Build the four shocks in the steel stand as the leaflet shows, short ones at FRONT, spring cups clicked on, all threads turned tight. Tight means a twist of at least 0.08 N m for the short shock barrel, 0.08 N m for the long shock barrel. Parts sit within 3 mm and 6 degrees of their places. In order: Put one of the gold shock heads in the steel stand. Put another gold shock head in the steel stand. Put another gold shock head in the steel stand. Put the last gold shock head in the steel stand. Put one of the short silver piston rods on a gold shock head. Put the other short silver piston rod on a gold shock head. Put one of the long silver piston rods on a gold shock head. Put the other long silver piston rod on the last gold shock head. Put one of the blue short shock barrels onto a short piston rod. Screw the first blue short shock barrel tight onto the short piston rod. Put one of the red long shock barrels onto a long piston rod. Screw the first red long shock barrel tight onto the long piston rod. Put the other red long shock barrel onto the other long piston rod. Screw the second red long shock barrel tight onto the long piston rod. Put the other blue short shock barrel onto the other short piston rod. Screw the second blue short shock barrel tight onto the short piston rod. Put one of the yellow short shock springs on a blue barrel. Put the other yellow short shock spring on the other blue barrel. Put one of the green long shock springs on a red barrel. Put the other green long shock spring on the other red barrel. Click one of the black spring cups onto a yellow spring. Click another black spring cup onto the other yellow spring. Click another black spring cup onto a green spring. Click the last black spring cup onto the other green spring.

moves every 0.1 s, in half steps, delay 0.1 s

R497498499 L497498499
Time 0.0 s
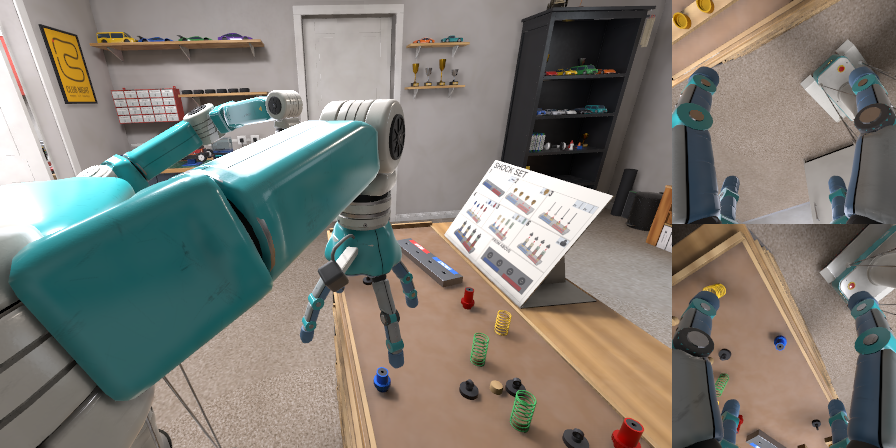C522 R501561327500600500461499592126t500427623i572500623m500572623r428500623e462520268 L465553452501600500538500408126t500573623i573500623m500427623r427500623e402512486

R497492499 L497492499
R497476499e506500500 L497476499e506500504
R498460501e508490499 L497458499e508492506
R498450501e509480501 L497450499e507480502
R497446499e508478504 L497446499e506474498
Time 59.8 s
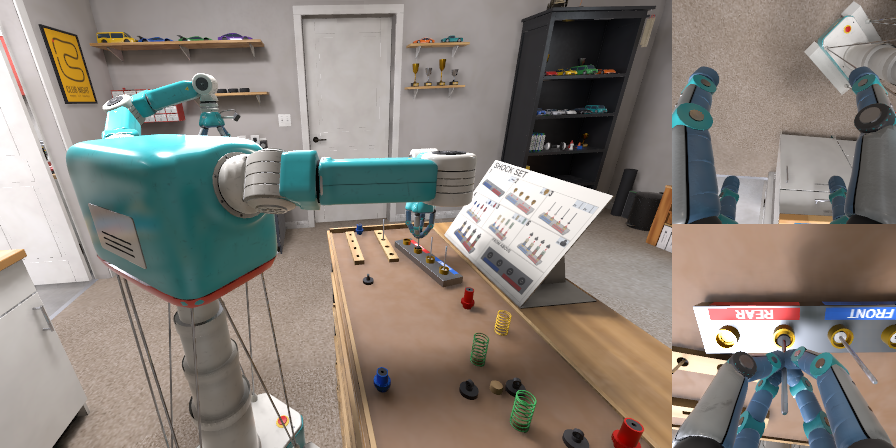C522 R555593457500600500453500412000t500494622i506500623m500506623r495500623e545533386 L387535538500600500583500444126t500573623i573500623m500427623r427500623e319502529

R499506498
R499506498
R497504499
hold
R499498498
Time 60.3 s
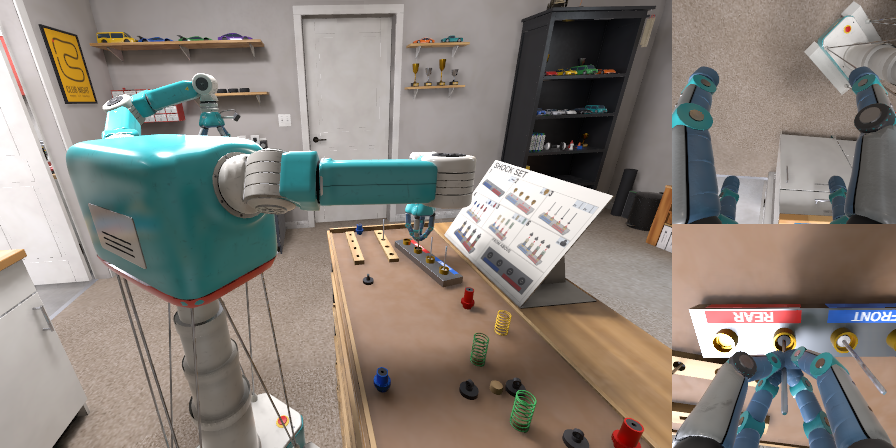C522 R555595457500600500453500412000t500494622i506500623m500506623r495500623e545534386 L387535538500600500583500444126t500573623i573500623m500427623r427500623e319502529

hold
hold
hold
Rt500509495i486500492m500485491r515500491
Rt500503498i495500497m500495497r505500497
Rt500499500i501500500m500501500r499500500
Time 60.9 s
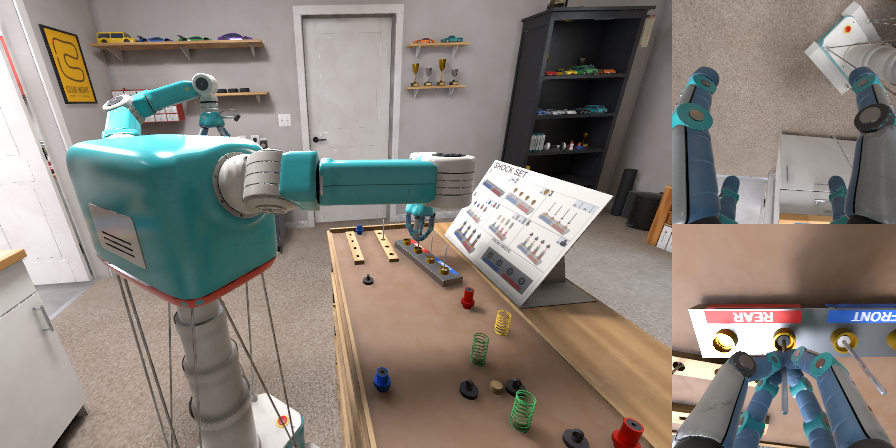C522 R555595457500600500453500412000t500494623i507500623m500506623r494500623e545534386 L387535538500600500583500444126t500573623i573500623m500427623r427500623e319502529

Rt500498500i502500500m500502500r498500500
Rt500497500i503500500m500503500r497500500
Rt500496500i504500500m500504500r496500500
Rt500496500i504500500m500505500r495500500
hold
hold
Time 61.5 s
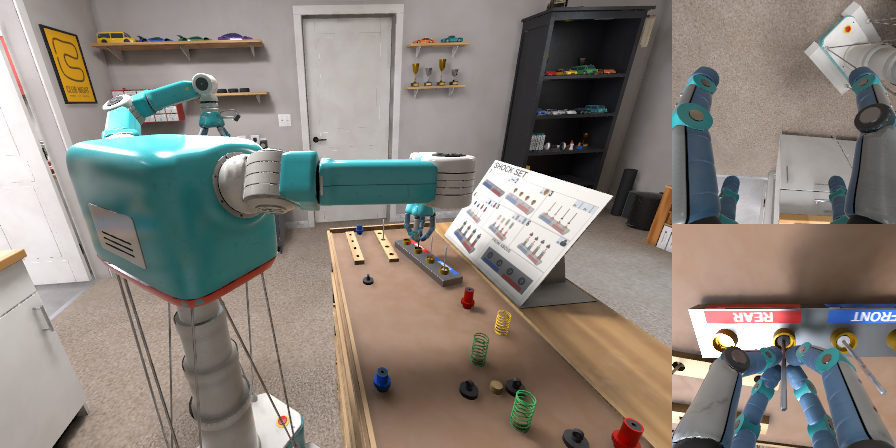C522 R555595457500600500453500412010t500488623i512500623m500511623r489500623e545534386 L387535538500600500583500444126t500573623i573500623m500427623r427500623e319502529

hold
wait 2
R499492498t500496500i504500500m500504499r496500499
R499486498
R500478500m500503500r497500500
R498470501
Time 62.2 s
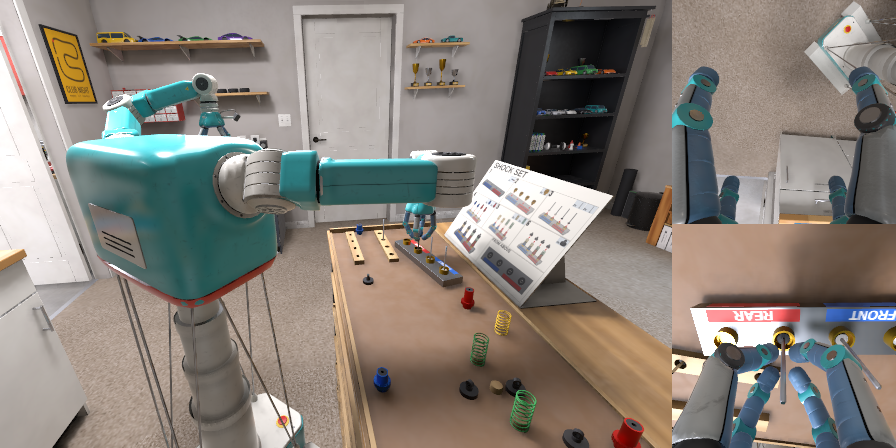C522 R555593457500600500453500412018t500484623i515500623m500516623r485500623e545534386 L387535538500600500583500444126t500573623i573500623m500427623r427500623e319502529

R500454500
R499440498
R497428499
R495426504
R480444528500506500500
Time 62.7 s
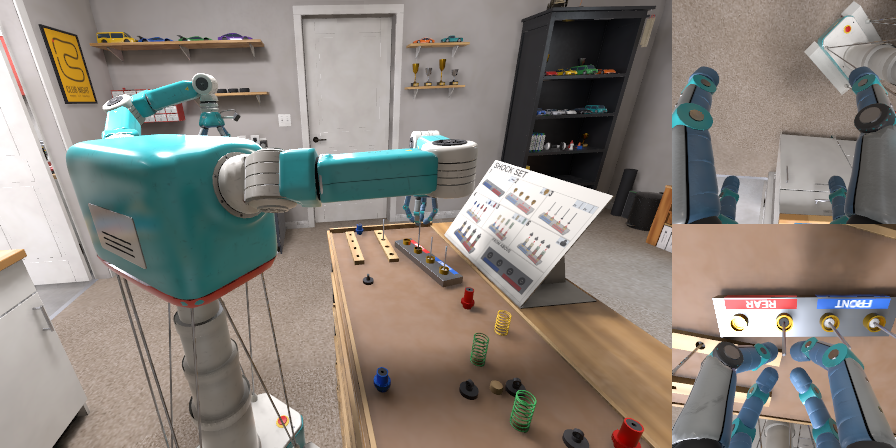C522 R555579457500600500453500412020t500484623i516500623m500517623r484500623e545529385 L387535538500600500583500444126t500573623i573500623m500427623r427500623e319502529

R463472553500512500500
R451492567500514500500
R448502572499514498500
R448506570499514498500
R448508570500514500500
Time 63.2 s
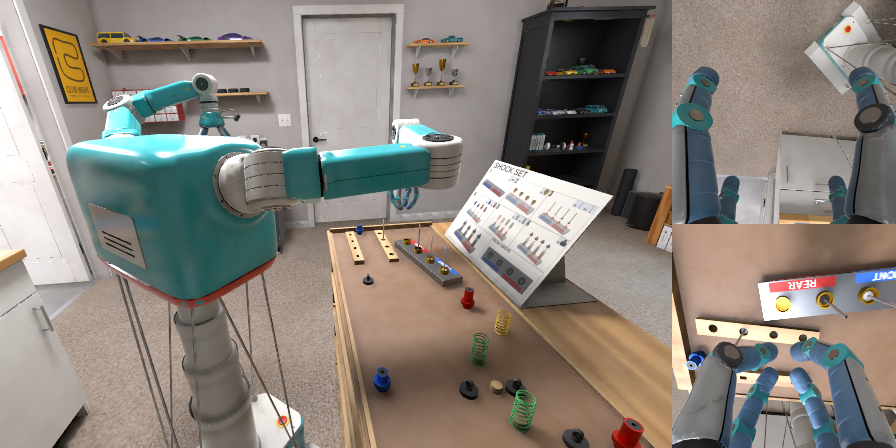C522 R544574473500600500444500417020t500484623i517500623m500517623r484500623e544528399 L387535538500600500583500444126t500573623i573500623m500427623r427500623e319502529

R451516567500514500500
R456528559502514499500
R474556536
R491578511
R499582498
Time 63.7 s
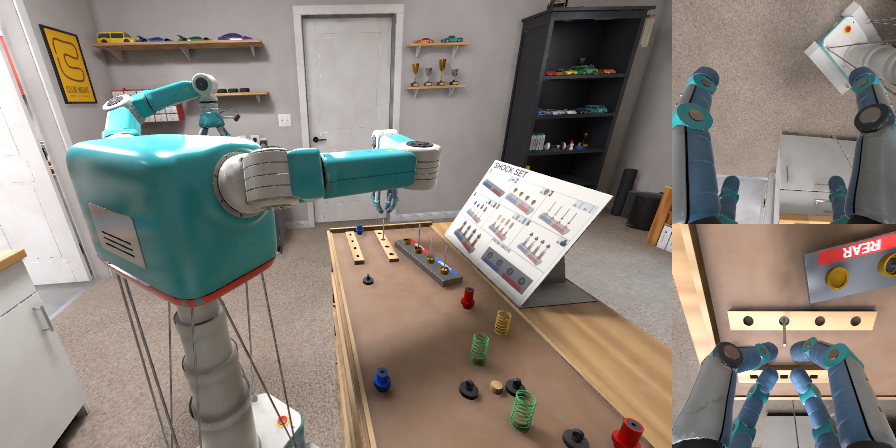C522 R534585487500600500435500424020t500484623i517500623m500517623r484500623e539533415 L387535538500600500583500444126t500573623i573500623m500427623r427500623e319502529

R499574496500500500500
R497556499
R499536498
R499518498
R499504498
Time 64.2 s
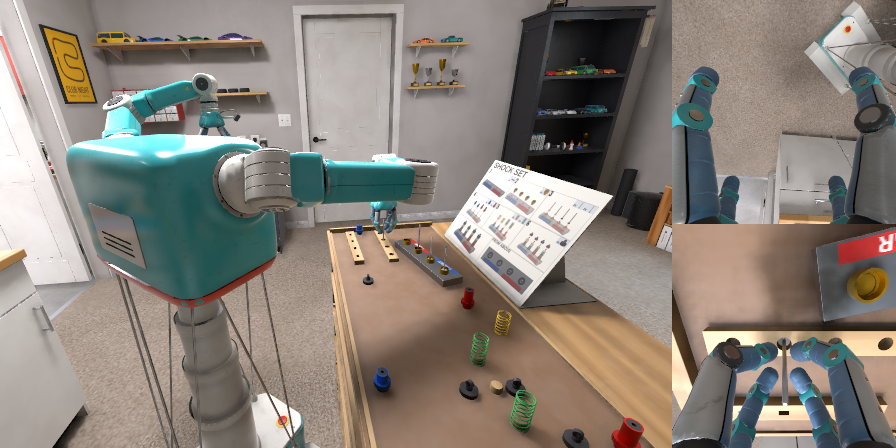C522 R534601487500600500435500424020t500484623i517500623m500517623r484500623e538542415 L387535538500600500583500444126t500573623i573500623m500427623r427500623e319502529

hold
hold
Rt500505500i495500500m500495500r505500500
hold
Rt500505500i495500500m500494500r506500500
Rt500505500i494500500m500494500r506500500
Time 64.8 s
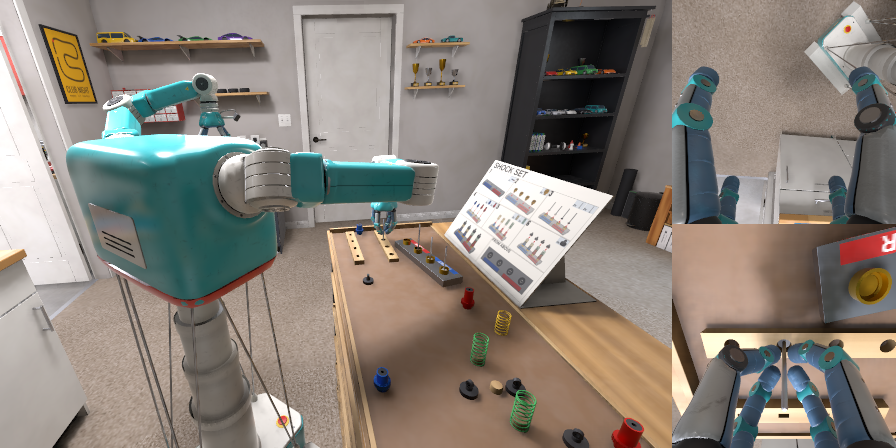C522 R534601487500600500435500424012t500488623i513500623m500513624r487500624e538542415 L387535538500600500583500444126t500573623i573500623m500427623r427500623e319502529

Rt500505500i495500500m500494500r506500500
Rt500505500i494500499m500494499r506500499
Rt500505500i494500499m500494499r506500499
Rt500502500m500497499r504500499
Rt500505497i492500496m500491495r509500495
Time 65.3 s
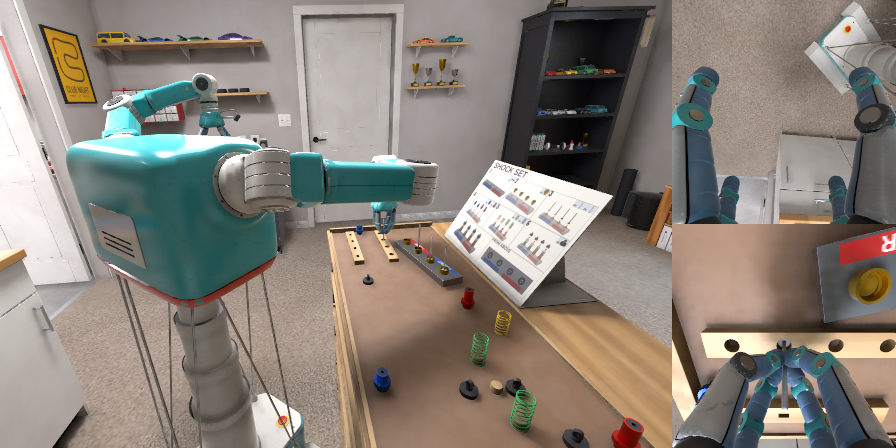C522 R534601487500600500435500424001t500493624i508500624m500508624r493500624e538542415 L387535538500600500583500444126t500573623i573500623m500427623r427500623e319502529

Rt500510493i485500490m500484489r516500489
Rt500513491i480500486m500479486r521500486
Ri481500487m500481487r519500487
R497482499
R497456499
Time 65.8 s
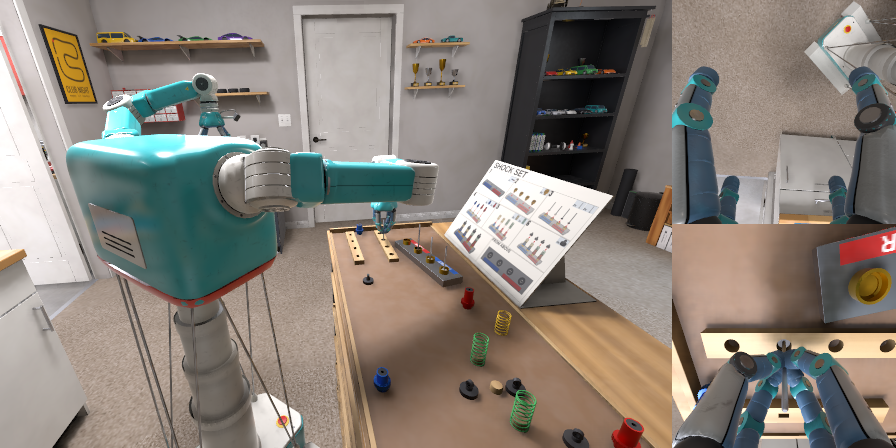C522 R534601487500600500435500424000t500494623i506500623m500506623r494500623e538542415 L387535538500600500583500444126t500573623i573500623m500427623r427500623e319502529

R515442487500496500500
R540450463500488500500
R558464445500482500500
R564478439501480502500
R554492448500480500500
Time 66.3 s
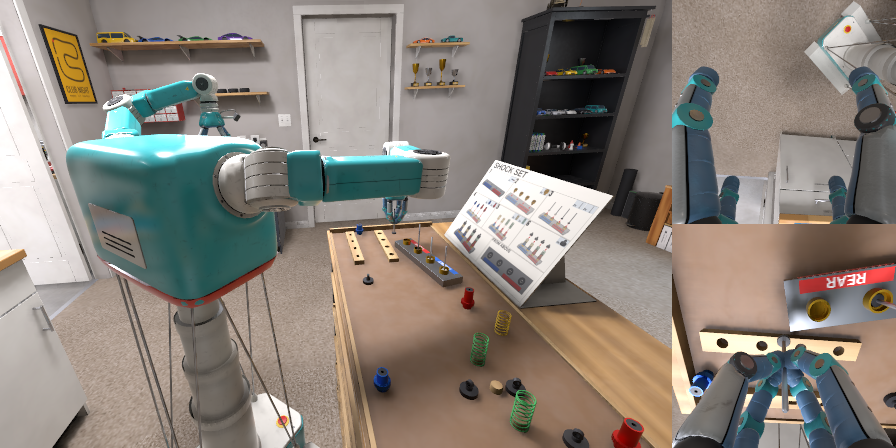C522 R543590479500600500443500418000t500494623i506500623m500506623r494500623e542536408 L387535537500600500583500444126t500573623i573500623m500427623r427500623e319502529

R539506464500480500500
R519508481500486500500
R508504491
R501498497500498500500
hold
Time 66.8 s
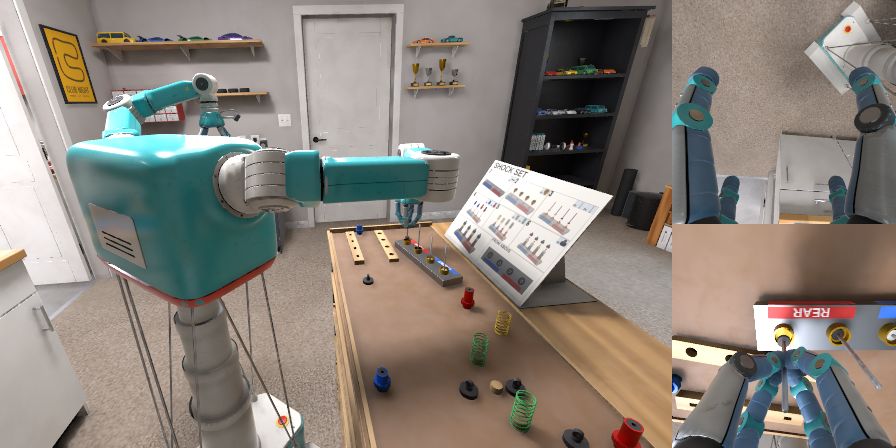C522 R551591472500600500453500412000t500494623i506500623m500506623r494500623e544535400 L387535538500600500583500444126t500573623i573500623m500427623r427500623e319502529

hold
R498500501
R498504501
R497506499
R499508498
R499508498
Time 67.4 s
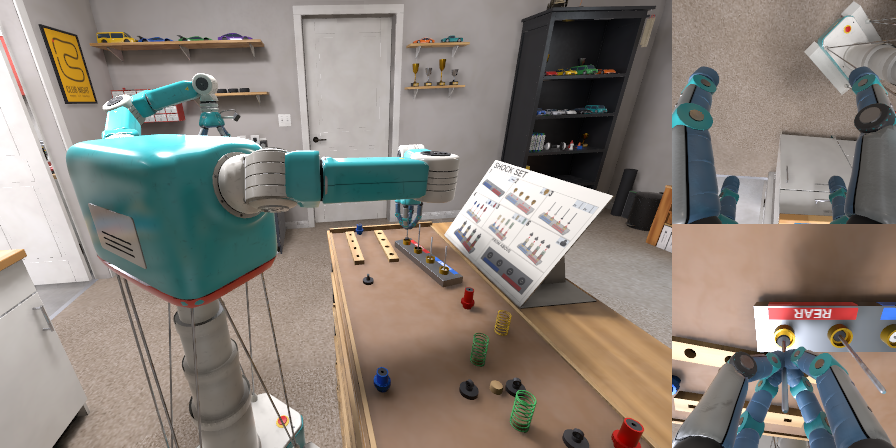C522 R551592472500600500454500411000t500494623i506500623m500506623r494500623e544536400 L387535538500600500583500444126t500573623i573500623m500427623r427500623e319502529

R499508498
R497508499
R497506499
R499504498
hold
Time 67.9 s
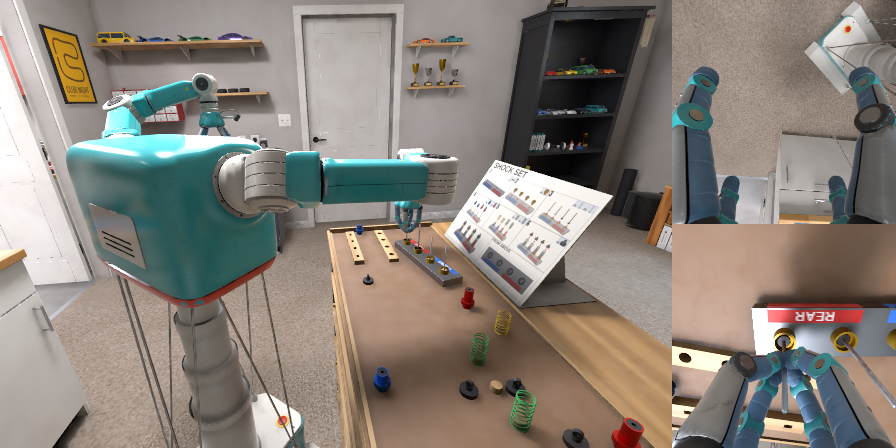C522 R550595472500600500454500411000t500494623i506500623m500506623r494500623e544537401 L387535538500600500583500444126t500573623i573500623m500427623r427500623e319502529

hold
Rt500509494i486500491m500486491r515500491
Rt500503498i495500497m500495497r505500497
Rt500499500i501500500m500501500r499500500
Rt500498500i502500500m500502500r498500500
Rt500497500i503500500m500503500r497500500
Rt500496500i504500500m500504500r496500500
Rt500496500i504500500m500504500r495500500
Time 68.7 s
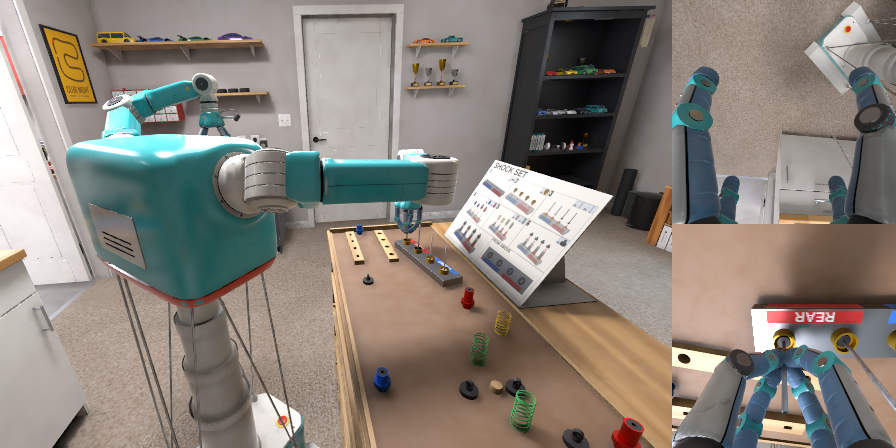C522 R551595472500600500454500411004t500491623i509500623m500508623r492500623e544537400 L387535538500600500583500444126t500573623i573500623m500427623r427500623e319502529

hold
Rm500502500
Rr499500500
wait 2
R499492498t500491500i509500500m500509500r492500500
R499486498t500488500i512500500m500512500r488500500
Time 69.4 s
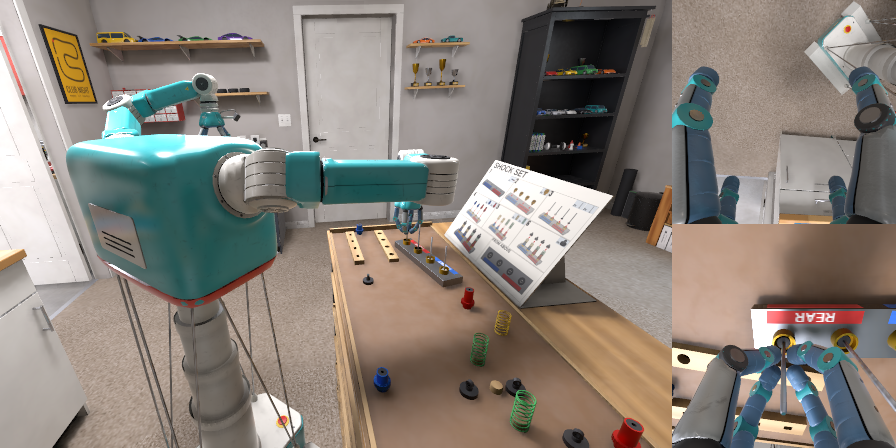C522 R551595472500600500454500411012t500488623i512500623m500512623r487500623e543537400 L387535538500600500583500444126t500573623i573500623m500427623r427500623e319502529

R499476498m500511500
R497468499
R497454499
R500438500
R499426498
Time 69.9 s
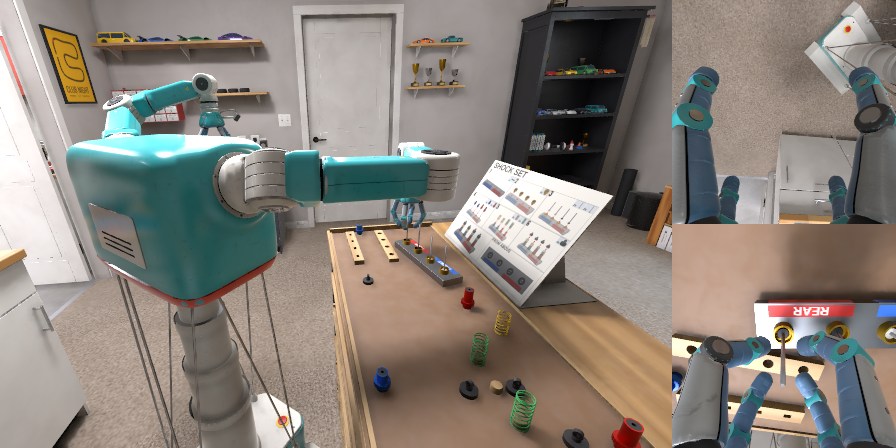C522 R550588472500600500454500411035t500476623i524500623m500524623r476500623e544534400 L387535538500600500583500444126t500573623i573500623m500427623r427500623e319502529

R494424502
R473458526
R449494551
R439522563
R437532565
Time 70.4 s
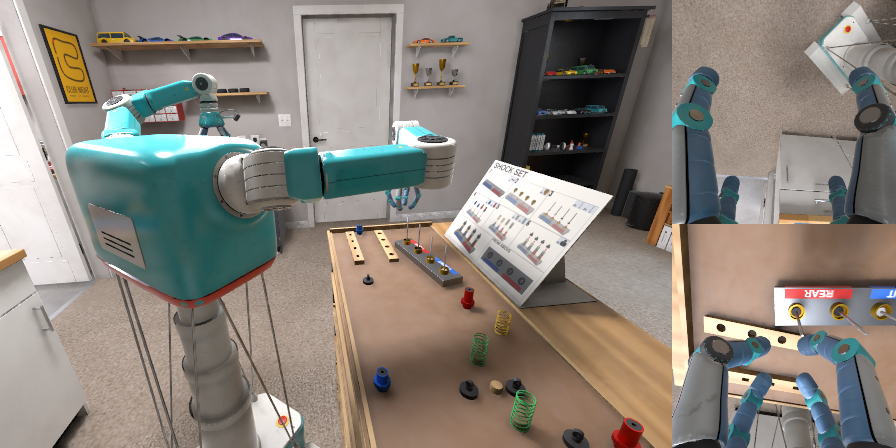C522 R545576478500600500454500411036t500476623i524500623m500525623r475500623e542530406 L387535537500600500583500444126t500573623i573500623m500427623r427500623e319502529

R435536564
R434536562
R435538564
R437538563
R441534558
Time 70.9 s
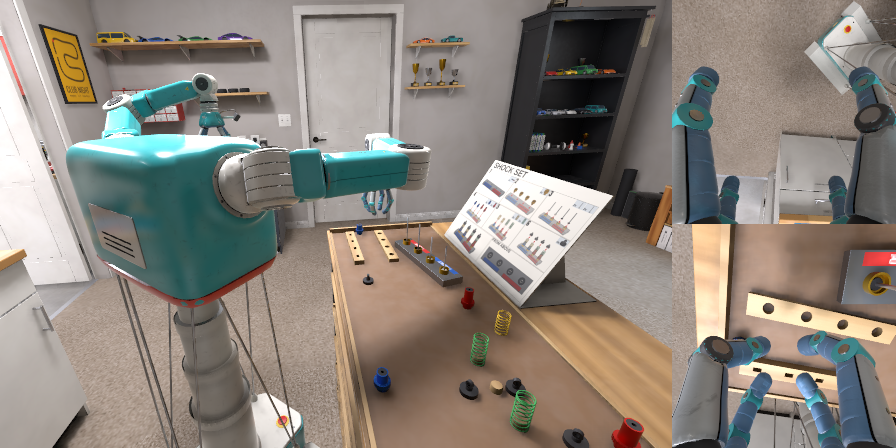C522 R528587496499600500454500411036t500476623i524500623m500525623r475500623e535536424 L387535538500600500583500444126t500573623i573500623m500427623r427500623e319502529

R447532549
R461530536
R478526522
R490514508
hold
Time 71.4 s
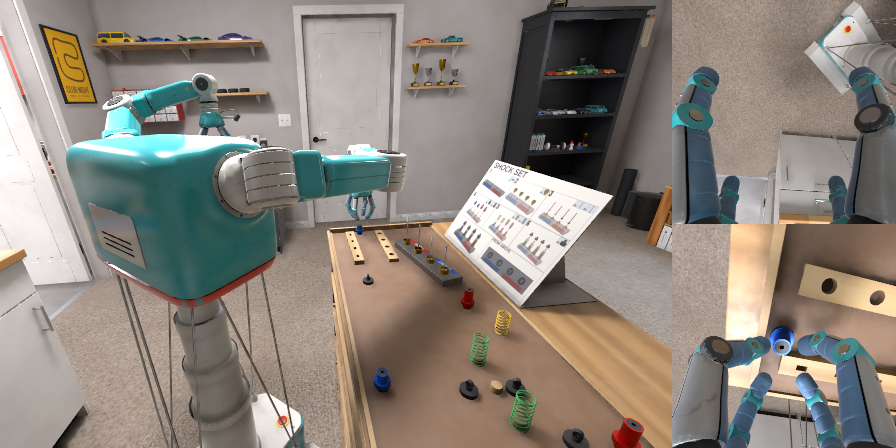C522 R516596508500600500453500411036t500476623i524500623m500525623r475500623e526540436 L387535538500600500583500444126t500573623i573500623m500427623r427500623e319502529

hold
hold
R499518498
R499536496
R497540497
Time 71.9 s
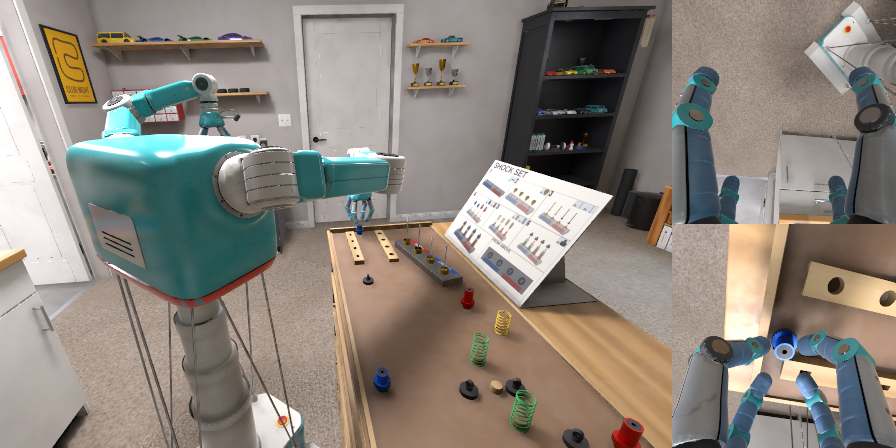C522 R516599508499600500454500411036t500476623i524500623m500525623r475500623e525541436 L387535538500600500583500444126t500573623i573500623m500427623r427500623e319502529

R499532498
R499518498
hold
hold
hold
Rt500508500i491500500m500492500r509500500
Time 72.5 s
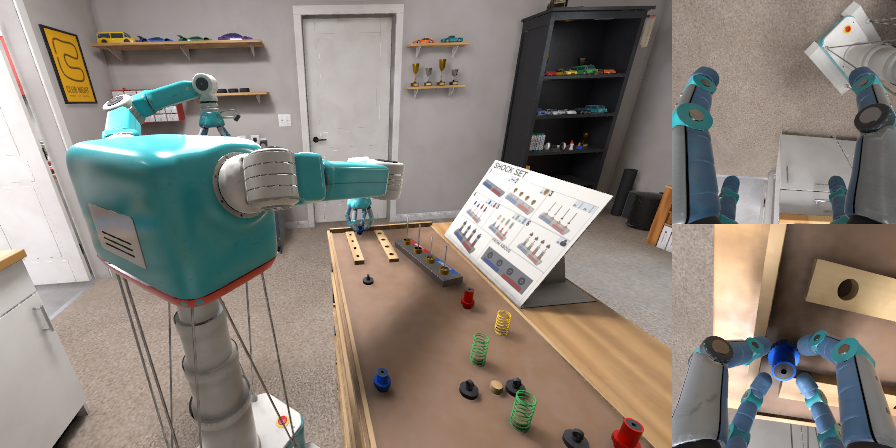C522 R516605508499600500454500411036t500476623i524500623m500525623r475500623e525545436 L387535538500600500583500444126t500573623i573500623m500427623r427500623e319502529

Rt500502500i497500499m500498499r503500499
Rt500506498i490500496m500491497r510500496
Rt500504500i495500500m500495500r505500500
Rt500503501i497500501m500498501r503500501
Rt500502502i499500502m500498502r501500502
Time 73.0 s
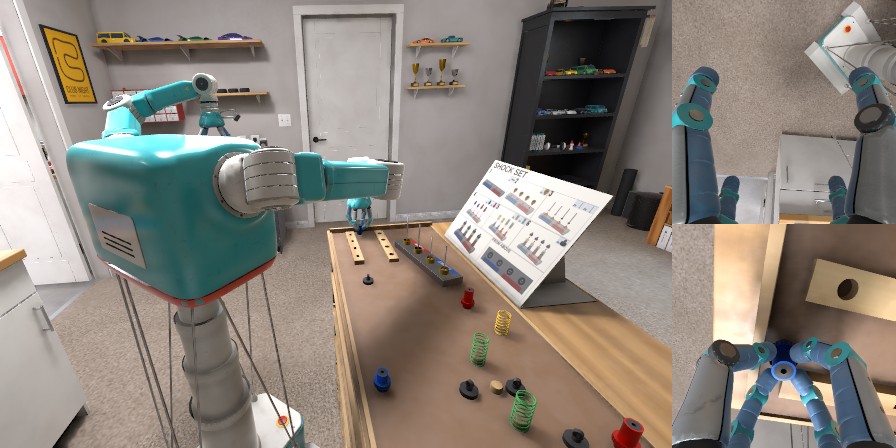C522 R516605508500600500453500411021t500483622i516500622m500517622r484500622e525545436 L387535538500600500583500444126t500573623i573500623m500427623r427500623e319502529

Rt500501500i499500500m500499500r501500500
Rt500507497i490500496m500490496r510500496
Rt500511494i483500491m500484491r517500491
Rt500513493i481500489m500482490r519500489
R499478498t500511494
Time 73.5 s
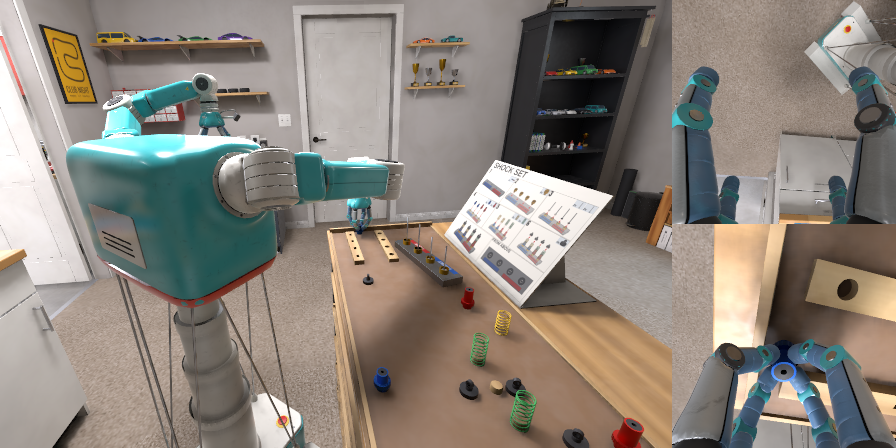C522 R516605508500600500453500411014t500486622i514500622m500514622r486500622e525545436 L387535538500600500583500444126t500573623i573500623m500427623r427500623e319502529

R499442498
R511426482499482498500
R529438448500448500500m500485492
R546456422500426500500
R552468411498418501500
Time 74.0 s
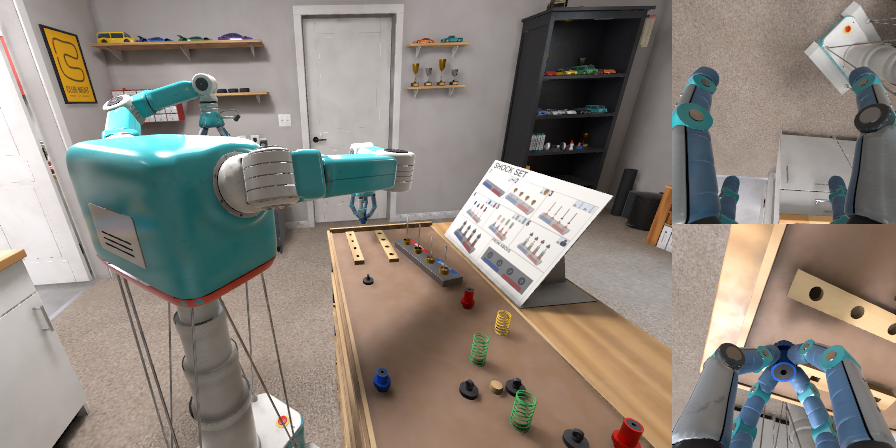C522 R520592500500600500477500403014t500486622i513500622m500513622r486500622e530539431 L387535538500600500583500444126t500573623i573500623m500427623r427500623e319502529

R554474408498416501500
R554476408498418501500
R555474406500418500500
R555476406499418503500
R556476408499416503500
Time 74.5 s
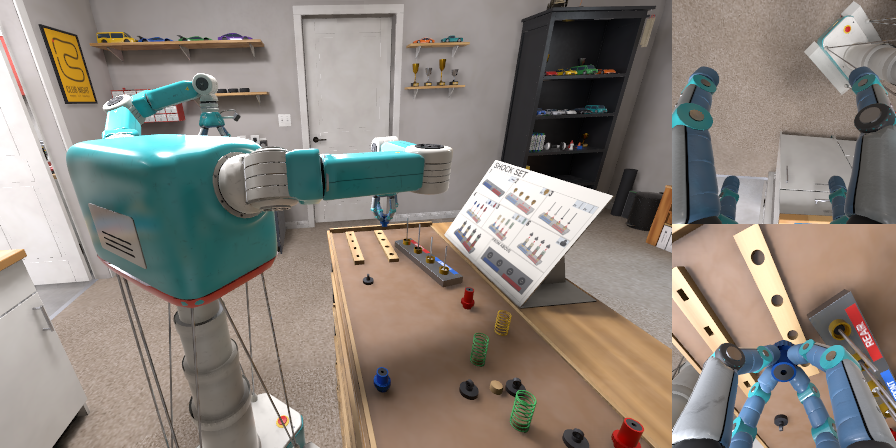C522 R535586475501600501551500414014t500486622i513500622m500513622r486500622e542533407 L387535538500600500583500444126t500573623i573500623m500427623r427500623e319502529

R554476410498416501500
R556476408500416500500
R555478406500418500500
R555480406498418501500
R555480406498416501500
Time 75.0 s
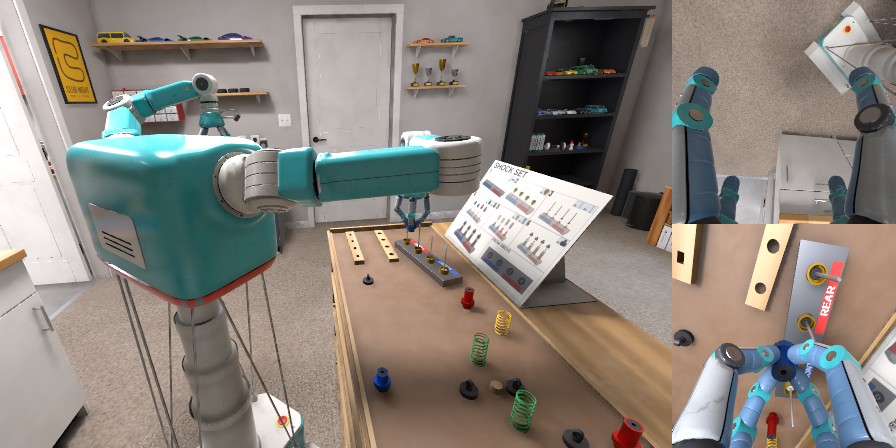C522 R550580451500600500597500475014t500486622i513500622m500513622r486500622e545526381 L387535538500600500583500444126t500573623i573500623m500427623r427500623e319502529

R554482408500416500500
R552484411500416500500
R542492429498416501500
R532502449498416501500
R518508471500434500500
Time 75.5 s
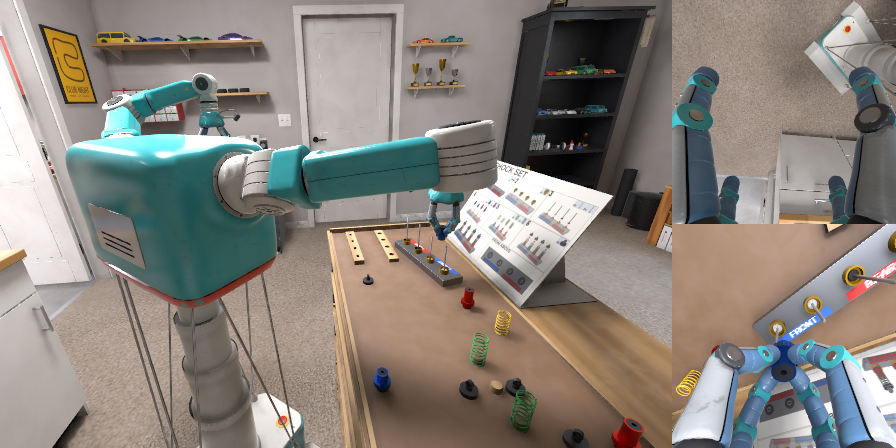C522 R563577429500600500587500550014t500486622i513500622m500513622r486500622e541519361 L387535537500600500583500444126t500573623i573500623m500427623r427500623e319502529

R506504487500468500500
hold
hold
R500508500
R500520500
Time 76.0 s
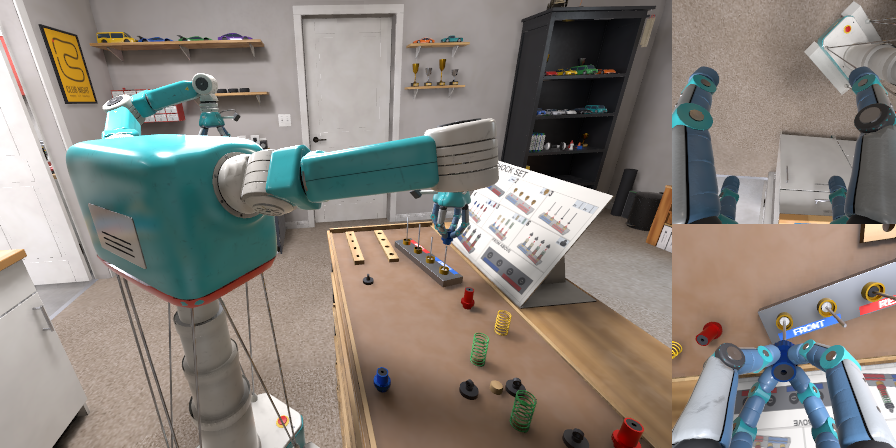C522 R565578426500600500574500567014t500486622i513500622m500513622r486500622e540519359 L387535538500600500583500444126t500573623i573500623m500427623r427500623e319502529

R500532500
R498540501
R500544500e504510505
R499544498e504510505
R499540498e503514503
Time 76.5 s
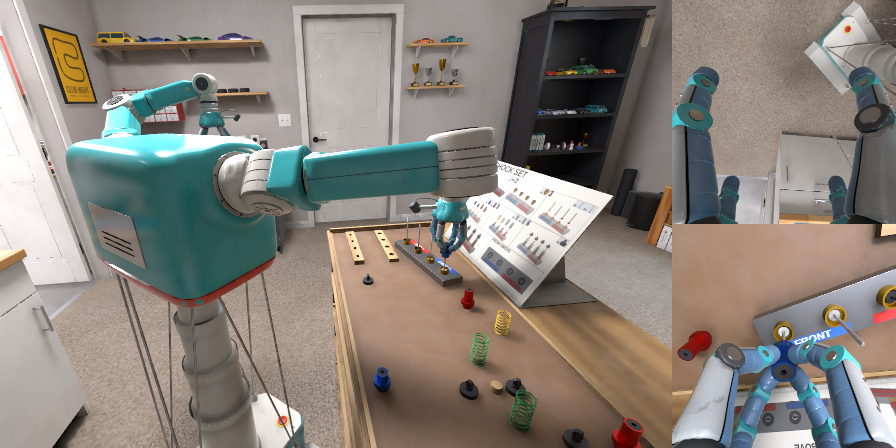C522 R565589427500600500574500567014t500486622i513500622m500513622r486500622e541521360 L387535538500600500583500444126t500573623i573500623m500427623r427500623e319502529

R499536498e502512506
R500518500e501506504
hold
R497496499
hold
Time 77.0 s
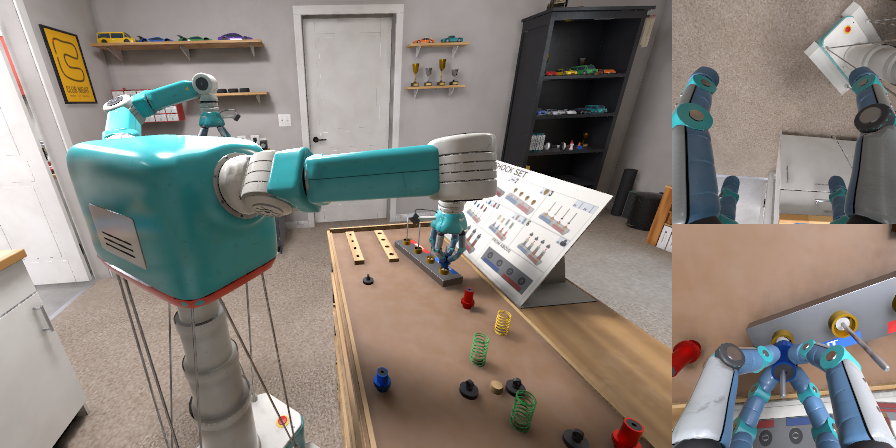C522 R565595427500600500574500567014t500486622i513500622m500513622r486500622e541524361 L387535538500600500583500444126t500573623i573500623m500427623r427500623e319503529

R499498498
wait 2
R499498498
R499500498
R499504498
R499506498
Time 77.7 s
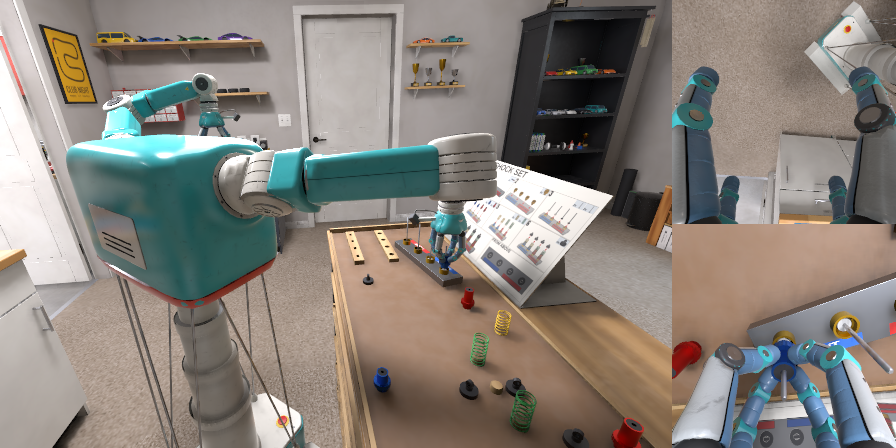C522 R565596426500600500574500567014t500486622i513500622m500513622r486500622e541524361 L387535538500600500583500444126t500573623i573500623m500427623r427500623e319503529

R499506498
R500506500
R499506498
R499498498
Ri482499489r517499490
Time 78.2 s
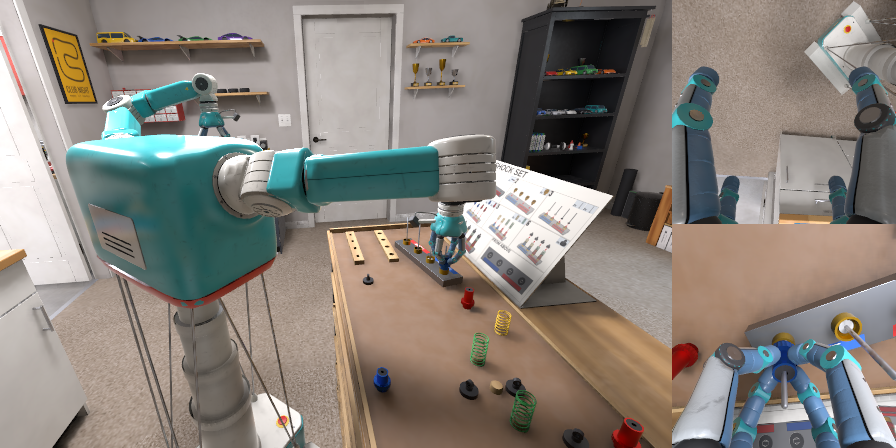C522 R565597427500600500574500567014t500487622i513500622m500514622r487500622e541524361 L387535538500600500583500444126t500573623i573500623m500427623r427500623e319503529

hold
hold
hold
hold
R499494498
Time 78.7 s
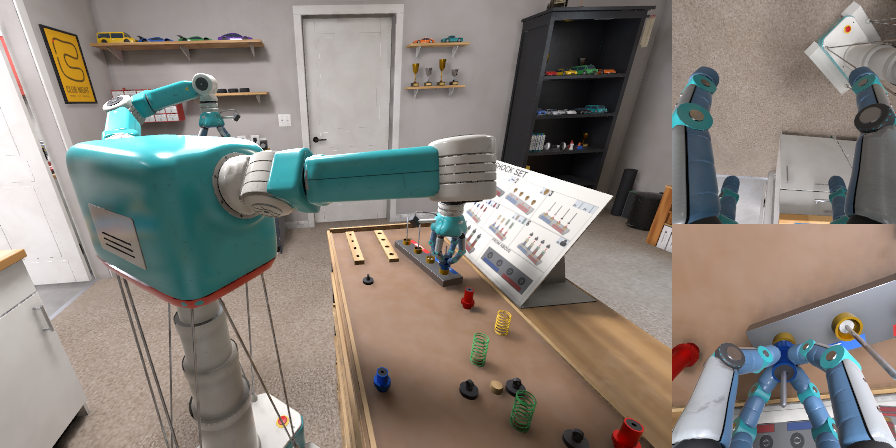C522 R565597426500600500574500567014t500486622i513500622m500514622r487500622e541524361 L387535538500600500583500444126t500573623i573500623m500427623r427500623e319503529

R499492498
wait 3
R500496500
hold
hold
R500500500
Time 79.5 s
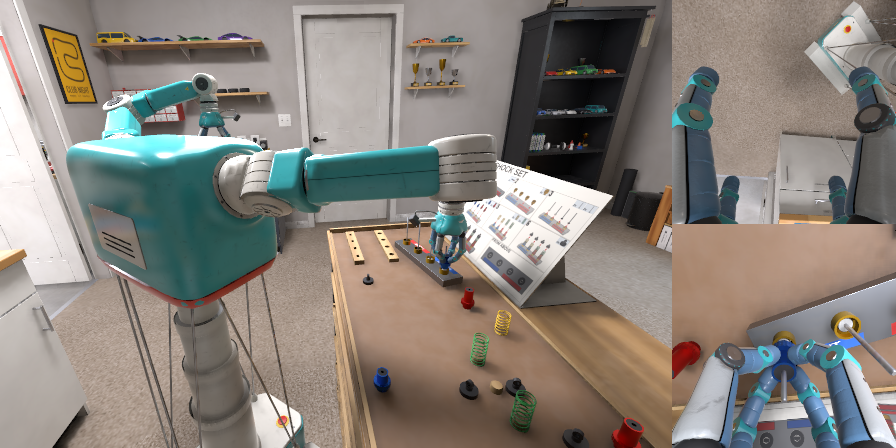C522 R565596426500600500574500567014t500486622i513500622m500514622r487500622e541524361 L387535538500600500583500444126t500573623i573500623m500427623r427500623e319503529

R500502500
R499504498i482499489r518499490
R499504498i482499489r518499490
R497504499i482499489r518499490
R498504501i482499490r518499490
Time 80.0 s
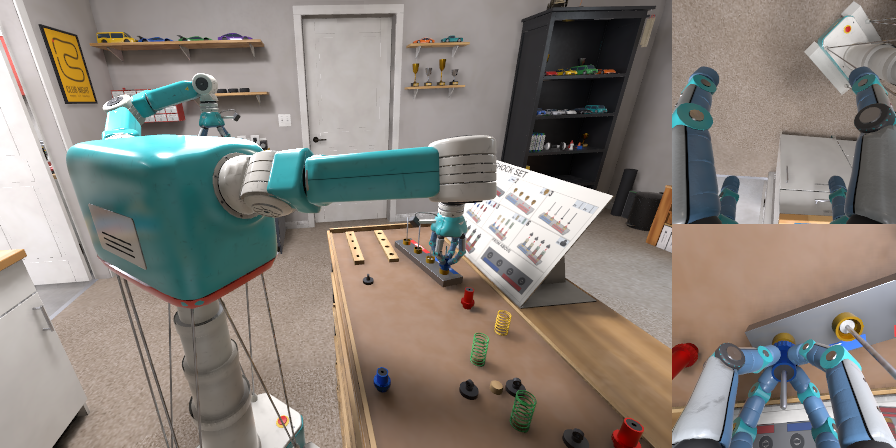C522 R565597426500600500574500567014t500486622i513500622m500514622r486500622e541525361 L387535538500600500583500444126t500573623i573500623m500427623r427500623e319503529

Ri482499490r518499490
Ri482499490r518499490
R499500498i482499490r518499490
Ri482499490r518499490
R499500498500522500500i482499490r518499490
R499500498500562500500i482499490r518499490
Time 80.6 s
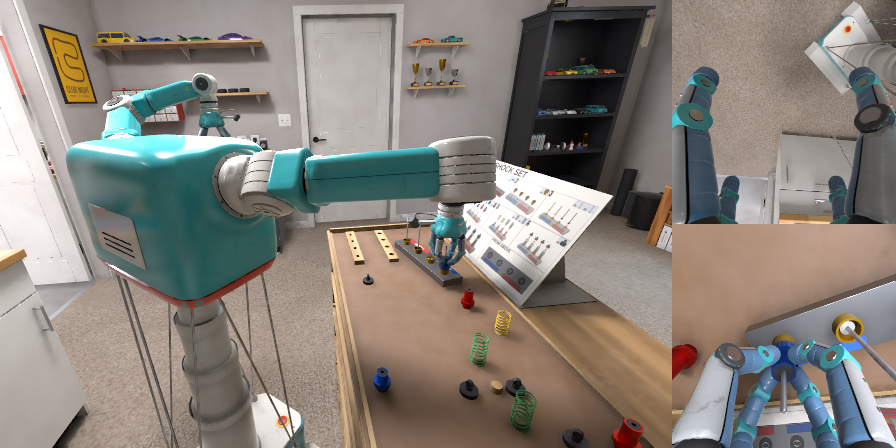C522 R565598427500600500575500566014t500486622i513500622m500514622r486500622e541525361 L387535537500600500583500444126t500573623i573500623m500427623r427500623e319503529

R499500498500592500500i482499490r518499490
R499500498500604500500i482499490r518499490
R499500498500606500500i482499490r518499490
R499500498500606500500i482499490r518499490
R499500498500604500500i482499490r518499490
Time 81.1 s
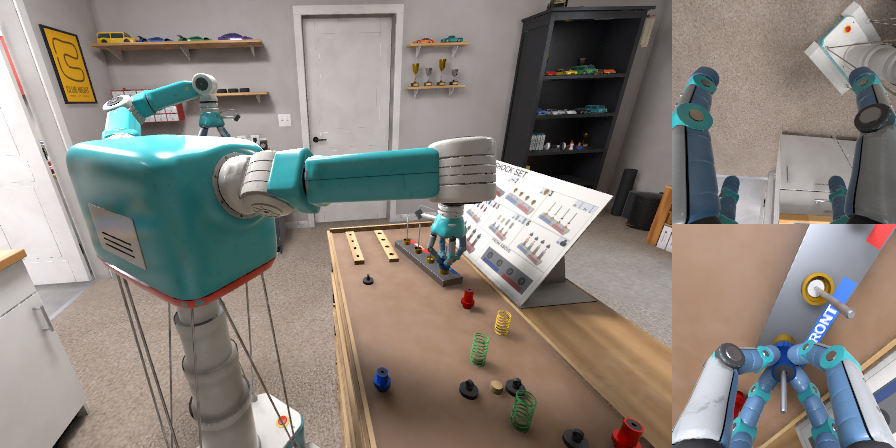C522 R565598427500600500599500485014t500486622i513500622m500514622r486500622e541525361 L387535538500600500583500444126t500573623i573500623m500427623r427500623e319503529

R499500498500604500500i482499490r518499490
R499500498500604500500i482499490r518499490
R499500498500604500500i482499490r518499490
R499500498500604500500i482499490r518499490e501496504
R499500498500604500500i482499490r518499490
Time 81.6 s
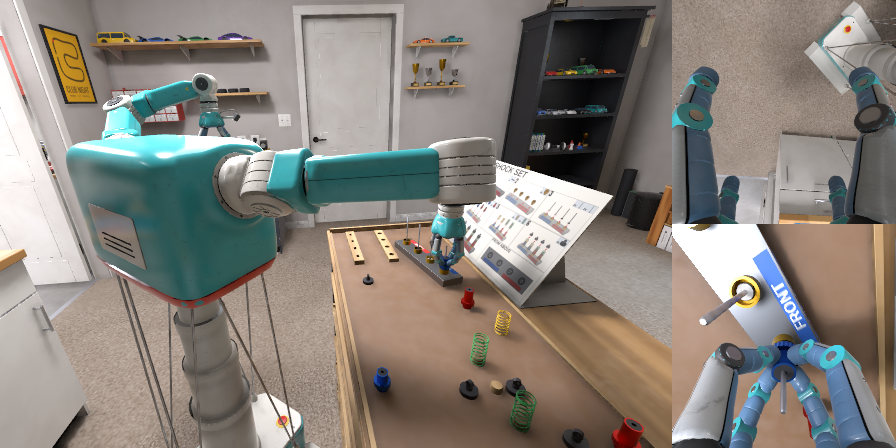C522 R565598427500600500545500411014t500486622i513500622m500513622r486500622e541525361 L387535538500600500583500444126t500573623i573500623m500427623r427500623e319503529

R500500500500604500500i482499490r518499490
R499500498500602500500i482499490r518499490
R499500498500604500500i482499490r518499490
R499500498500604500500i482499490r518499490
R500500500500604500500i482499490r518499490
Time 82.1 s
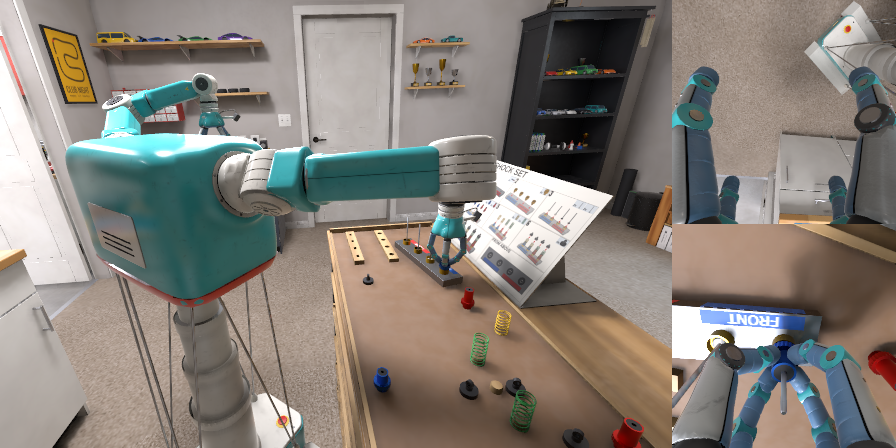C522 R565598427500600500452500412014t500486622i513500622m500514622r486500622e541525361 L387535538500600500583500444126t500573623i573500623m500427623r427500623e319502529

R500500500500604500500i482499490r518499490
R499500498500602500500i482499489r518499490
R499500498500602500500i482499489r518499490e499492503
R500500500500604500500i482499490r518499490
R500500500500604500500i482499490r518499490
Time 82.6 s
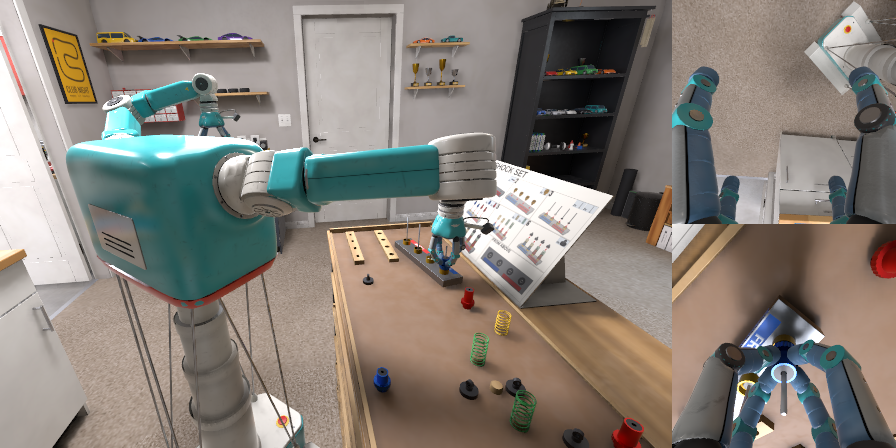C522 R565598427500600501401500490014t500486622i513500622m500514622r486500622e541524361 L387536537500600500583500444126t500573623i573500623m500427623r427500623e319503529

R499500498500604500500i482499490r518499490
R499500498500604500500i482499490r518499490
R500500500500604500500i482499490r518499490
R500500500500604500500i482499490r518499490
R499500498500602500500i482499489m500486493r518499490
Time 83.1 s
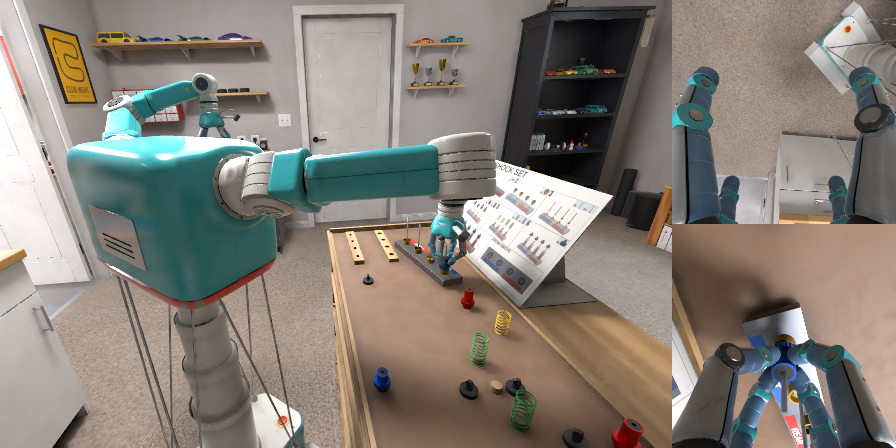C522 R565598427500600500435500576014t500486622i513500622m500513622r486500622e541524362 L387535538500600500583500444126t500573623i573500623m500427623r427500623e319503529

R499500498500602500500i482499489r518499490
R499500498500580500500i482499490r518499490
R499500498500540500500t500510495i482499490r518499490
Ri482499490r518498490
Ri482499489r518498489
